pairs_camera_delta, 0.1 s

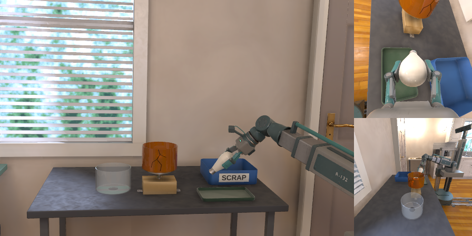R 199 179 1673, -71 64 29, -4 -45 89, 54. Base. Camera 561, 3 -99 -15

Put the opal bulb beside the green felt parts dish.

position x=+25 y=+44 z=+4 rotation rx=-16.2 ry=+14.6 rz=+11.0 grip=-8 | base forward=+0 left=+0 turn_left=+0.0
